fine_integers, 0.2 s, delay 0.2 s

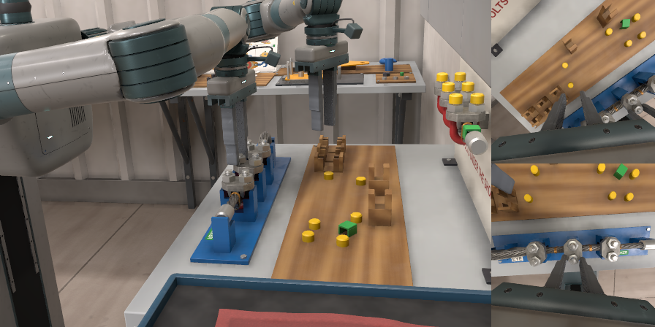R 497 26 94, 0 0 -100, -15 -99 0, 33. L 656 154 131, 1 0 -100, -45 -89 0, 35. Camera 818 -1006 447, -27 91 -33, 96 26 -6
49729,2610,9398,31309,-2362,25,3250,65596,15364,13097,30557,-7215,100,3517

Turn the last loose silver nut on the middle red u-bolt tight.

49850,2201,9360,28585,12986,2,3250,65604,15362,13095,30562,-7218,101,3517
